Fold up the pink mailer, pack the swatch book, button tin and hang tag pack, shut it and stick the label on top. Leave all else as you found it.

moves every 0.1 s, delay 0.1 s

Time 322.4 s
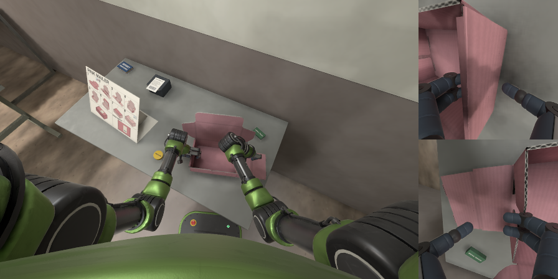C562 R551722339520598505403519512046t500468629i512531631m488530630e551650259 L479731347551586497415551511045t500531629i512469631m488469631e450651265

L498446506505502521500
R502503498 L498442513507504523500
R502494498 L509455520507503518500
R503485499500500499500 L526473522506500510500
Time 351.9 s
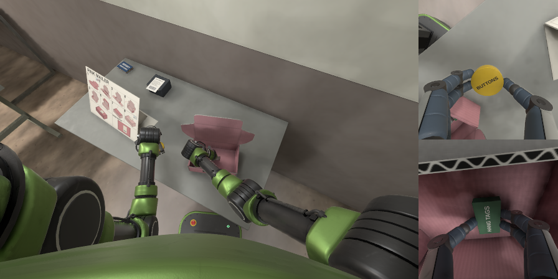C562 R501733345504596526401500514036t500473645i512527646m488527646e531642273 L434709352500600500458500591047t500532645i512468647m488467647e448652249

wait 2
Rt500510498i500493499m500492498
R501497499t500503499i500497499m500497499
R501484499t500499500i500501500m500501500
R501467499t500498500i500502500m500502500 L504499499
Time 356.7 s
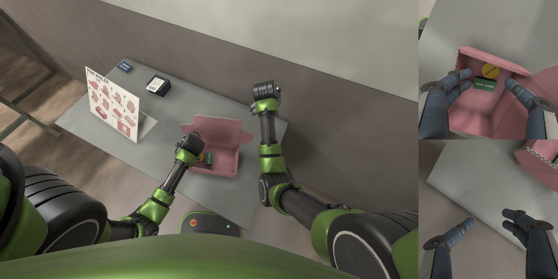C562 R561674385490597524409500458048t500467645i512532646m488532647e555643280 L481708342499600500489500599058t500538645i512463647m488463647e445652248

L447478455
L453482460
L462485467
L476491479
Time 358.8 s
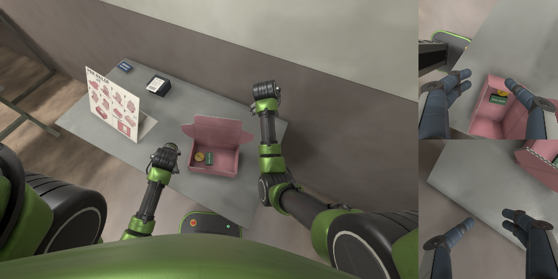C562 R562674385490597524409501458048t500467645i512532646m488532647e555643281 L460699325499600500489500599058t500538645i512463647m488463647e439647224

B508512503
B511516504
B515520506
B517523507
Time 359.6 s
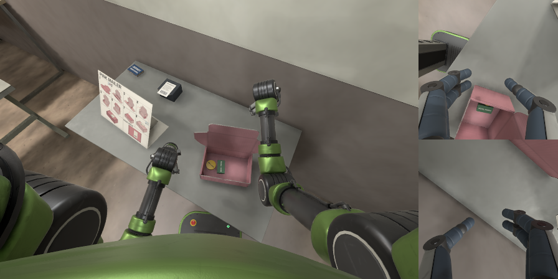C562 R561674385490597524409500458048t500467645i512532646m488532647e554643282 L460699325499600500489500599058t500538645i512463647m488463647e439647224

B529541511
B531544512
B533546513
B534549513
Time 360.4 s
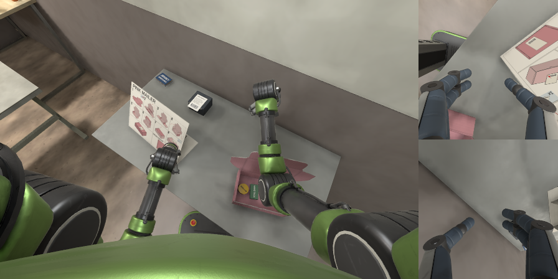C562 R561674385490597524409500458048t500467645i512532646m488532647e555643281 L460699325499600500489500599058t500538645i512463647m488463647e439647224

B540558516
B541559516
B542560516
B543561516
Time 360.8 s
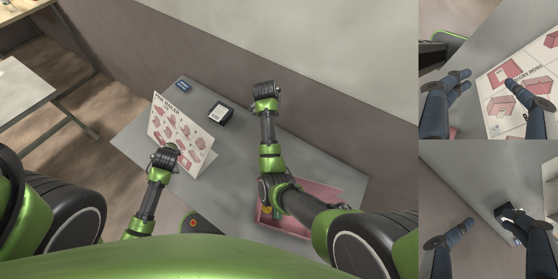C562 R562674385490597524409501458048t500467645i512532646m488532647e555643281 L460699325499600500489500599058t500538645i512463647m488463647e439647223

B543561516
B542561516
B542561517
B542560516
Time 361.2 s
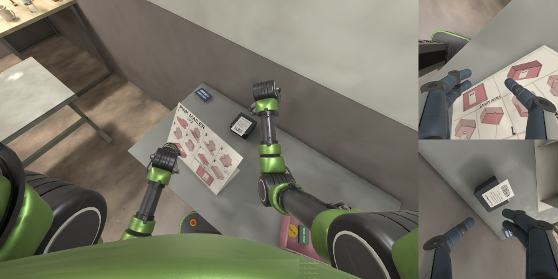C562 R562674385490597524409501458048t500467645i512532646m488532647e555643281 L460699324499600500489500599058t500538645i512463647m488463647e439647223

B541559516
B540558515
B540557515
B539555515
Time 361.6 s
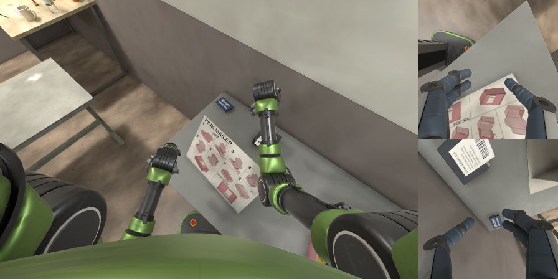C562 R562674385490597524409501458048t500467645i512532646m488532647e555643281 L460699324499600500489500599058t500538645i512463647m488463647e439647223

B537553514
B535551513
B534548513
B532545513
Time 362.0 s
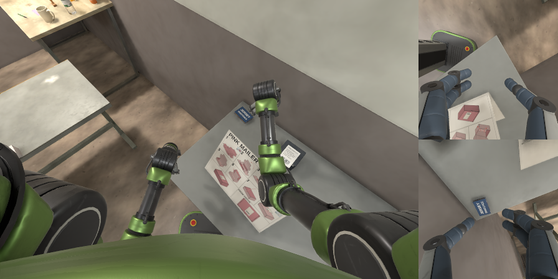C562 R562674385490597524409501458048t500467645i512532646m488532647e556643280 L460699324499600500489500599058t500538645i512463647m488463647e440647223

B530543512
B528540510
B526537509
B524533509
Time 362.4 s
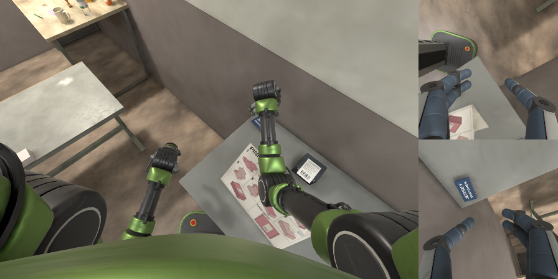C562 R562674385490597524409501458048t500467645i512532646m488532647e556643281 L460699324499600500489500599058t500538645i512463647m488463647e440647223

B521530509
B518526507
B516522506
B513518505
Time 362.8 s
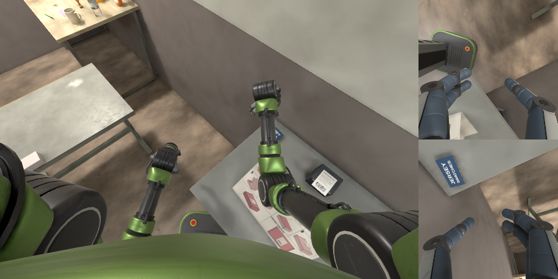C562 R562674385490597524409501458048t500467645i512532646m488532647e556643280 L460699324499600500489500599058t500538645i512463647m488463647e440647223

B510515504
B508511503
B505506502
hold
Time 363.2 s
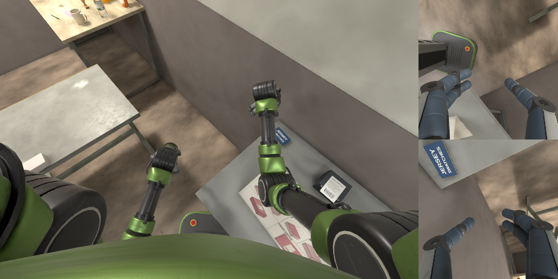C562 R562674385490597524409501458048t500467645i512532646m488532647e556643281 L460699324499600500489500599058t500538645i512463647m488463647e440647223

hold
hold
hold
hold
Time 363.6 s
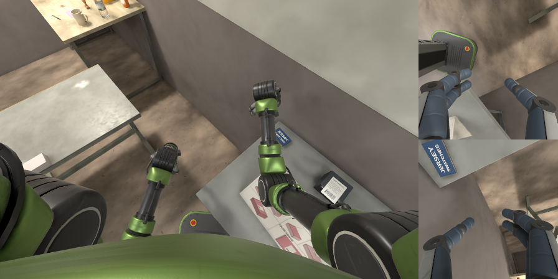C562 R561674385490597524409501458048t500467645i512532646m488532647e555643281 L460699325499600500489500599058t500538645i512463647m488463647e439647224

hold
hold
hold
hold
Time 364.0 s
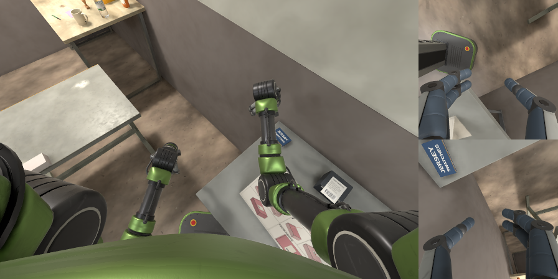C562 R562674385490597524409501458048t500467645i512532646m488532647e555643281 L460699325499600500489500599058t500538645i512463647m488463647e440647223

hold
R512511498500499500500t500491500i500509500m500509500
R524525497500498500500t500483500i500517500m500517500
R539540495500497500500t500476500i500524500m500524500
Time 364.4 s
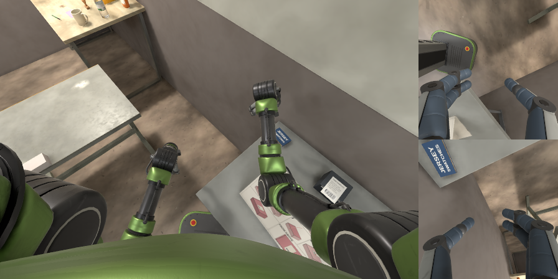C562 R562674385490597524409501458051t500465645i512534646m488534647e555643281 L460699325499600500489500599058t500538645i512463647m488463647e439647224

R548549494500497500500t500478500i500523500m500523500
R554554493500496500500
R556556493501496500500
R557557493501496500500
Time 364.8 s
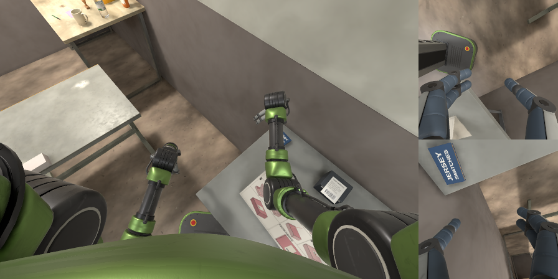C562 R576689384489597523411500455103t500439646i512560647m488560647e560645277 L460699325499600500489500599058t500538645i512463647m488463647e439647223

R556557492501496500500t500499500
R556557492500496500500
R554555493500496500500
R548548494
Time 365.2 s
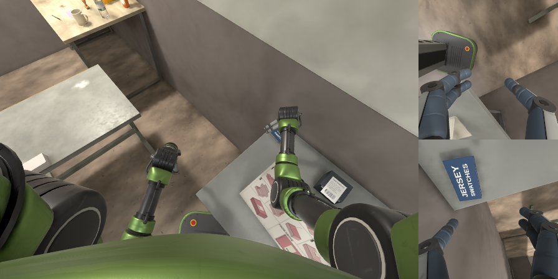C562 R595708382487597522413500450108t500437646i512562647m488562647e566644277 L460699325499600500489500599058t500538645i512463647m488463647e439647224

R539539494501498500500
R525524496
R512511497501499499500
hold
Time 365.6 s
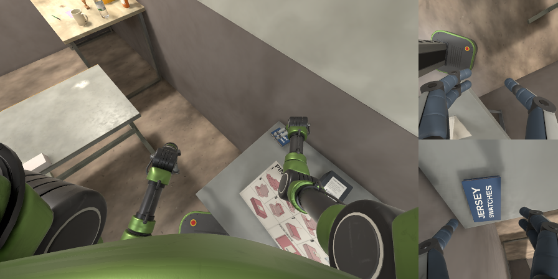C562 R609723380486596522415499448108t500437646i512562647m488562647e572641282 L460699325499600500489500599058t500538645i512463647m488463647e439647223

hold
hold
R500499499500500500500
hold
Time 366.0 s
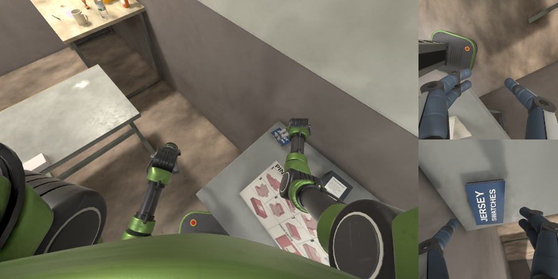C562 R610724380487597522415500447108t500437646i512562647m488562647e573641282 L460699325499600500489500599058t500538645i512463647m488463647e439647224

R500499499
R499503500t500505500i500495500m500496500
R499510500
R500517500500499500500t500505500i500495500m500496500
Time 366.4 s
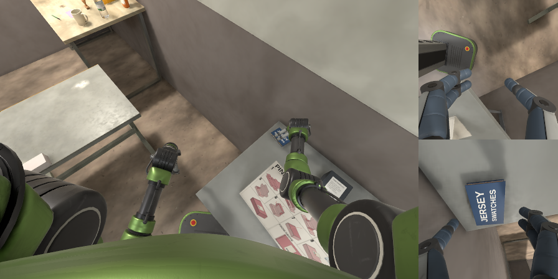C562 R610724380486597522415500447104t500439646i512560646m488560647e573641283 L460699325499600500489500599058t500538645i512463647m488463647e439647224

R500523500t500505500i500495500m500496500
R501523500t500505500i500495500m500496500
R500520499t500505500i500495500m500496500
R500513499t500505500i500494500m500496500
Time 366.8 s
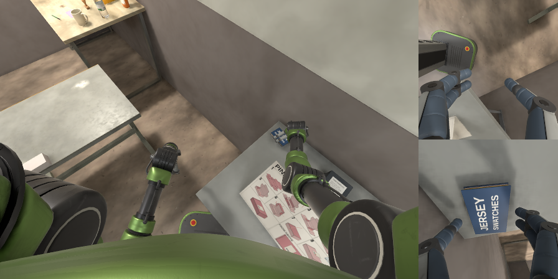C562 R610732381486597522415500447092t500445646i512554646m488556647e575638287 L460699325499600500489500599058t500538645i512463647m488463647e439647223

R499507499t500505500i500494500m500496500
Rt500505500i500494500m500496500
R499500498t500505500i500494500m500495500
Rt500505500m500495500
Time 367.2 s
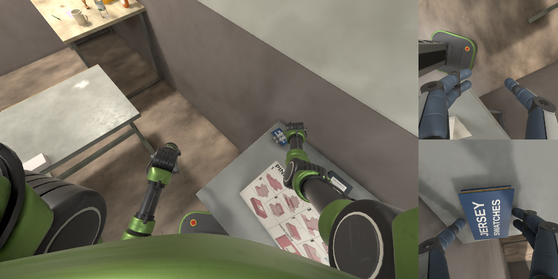C562 R610734381486597522415500447082t500451646i512549646m488551647e576636290 L460699325499600500489500599058t500538645i512463647m488463647e439647224

Rt500505500i500494501m500495500
Rt500505500i500494501m500495500
Rt500505500m500495500
Rt500505500m500495500
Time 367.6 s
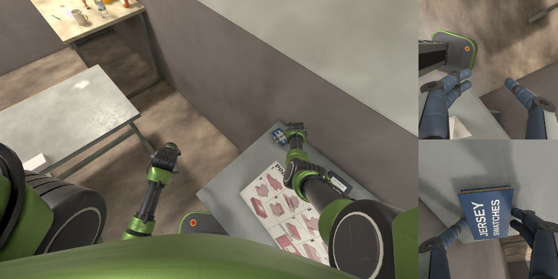C562 R610734381486597522415499447072t500457646i512547646m488545647e576636290 L460699325499600500489500599058t500538645i512463647m488463647e439647224

Rt500501500i500495500m500500499
Rt500499500
hold
R500498499t500504499i500498500m500497500 L500498499t500496500i500504500m500504500
R500485499t500510499i500494500m500493500 L499489494t500488500i500512500m500512500
R499470498t500514498i500490500m500489500 L499478487t500497500i500503500m500503500
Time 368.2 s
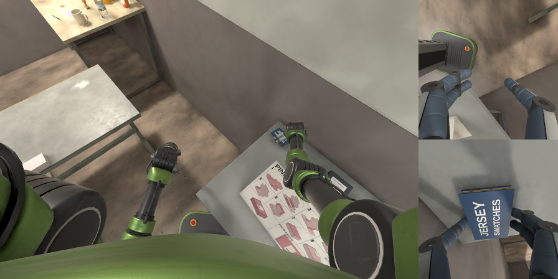C562 R610734381486597522415499447069t500458645i512545646m488545646e576636290 L460699325499600500489500599054t500536645i512465647m488465647e439647224

R494454494t500513499i500489500m500488500 L498465480t500498500i500502500m500502500
R486443488t500514498i500488499m500487499 L497457476t500499500i500501500m500502500
R478437481 L497458476t500493499i500506499m500507499
R472434476m500487499 L497464480t500497500i500504500m500504500
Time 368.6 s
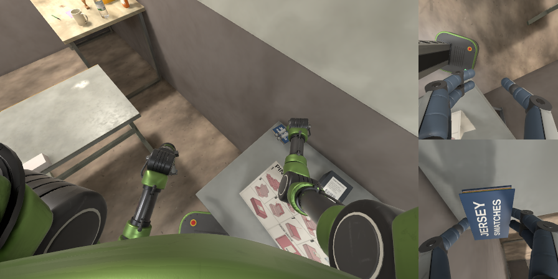C562 R608720378486597522415500447067t500460645i512544647m488544646e572642280 L459688319499600501489499599044t500531645i512469647m488470647e437645219

R469433474 L498477487t500498500i500502500m500502500
R467433473 Lt500494499i500506499m500506499
R467433473 Lt500498500i500502500m500502500
R467432473 Lt500493499i500506499m500506499
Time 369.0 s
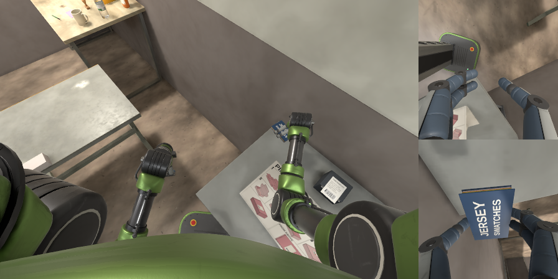C562 R598698371487597522415501447067t500460645i512544646m488544646e565648268 L459681315499600500489500599033t500525645i512475646m488475646e436644217

R468432473 Lt500502501i500499501m500499501
R468435473 Li500499500m500499500
R472443476
R477454481 Lt500501500i500499500
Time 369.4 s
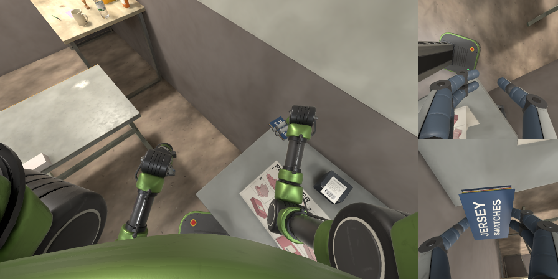C562 R588676362487597523415501447067t500460645i512544646m488544646e562650261 L459681315499600500489500599033t500526645i512476647m488476647e436644217

R486470488 Lm500499500
hold
hold
hold
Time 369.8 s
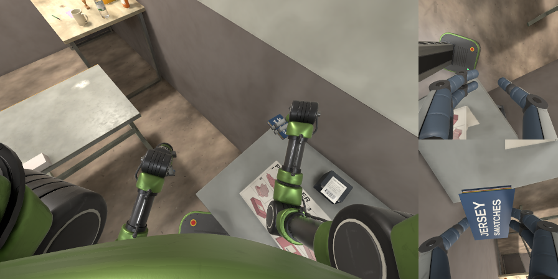C562 R583667358486597522415500447067t500460645i512544646m488544646e561650260 L459681315499600500489500599034t500526645i512475647m488475646e436644217

hold
hold
B499498499
B496494498
B493489497
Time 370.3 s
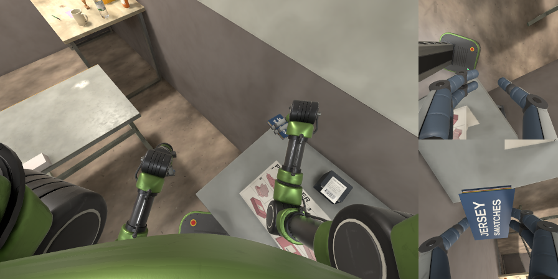C562 R583667358486597522415500447067t500460645i512544646m488544646e561650260 L459681315499600500489500599034t500526645i512475647m488475646e436644217

B490485495
B488480494
B485476493
B482472491
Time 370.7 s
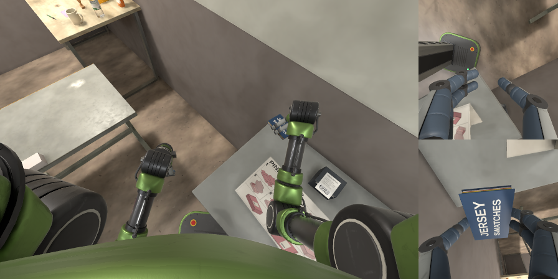C562 R583667358486597522415500447067t500460645i512544646m488544646e561650259 L459681314499600500489500599034t500526645i512475647m488475646e437644216

B479469490
B478465489
B475461488
B473458486
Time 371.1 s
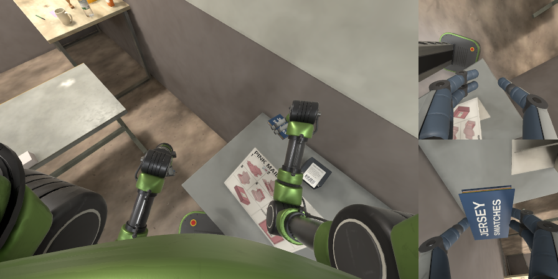C562 R583667358486597522415500447067t500460645i512544646m488544646e561650259 L459681315499600500489500599034t500526645i512475647m488475646e437644216

B471455485
B469452485
B467449484
B465447483
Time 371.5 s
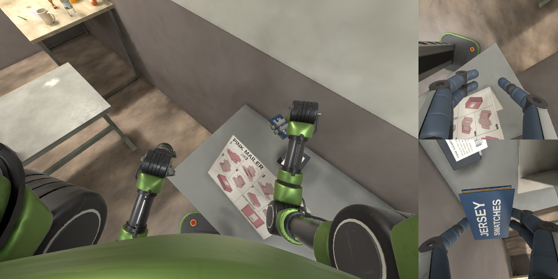C562 R583667358486597522415500447067t500460645i512544646m488544646e561650259 L459681315499600500489500599034t500526645i512475647m488475646e436644216

B464445482
B463443482
B462441481
B461440481
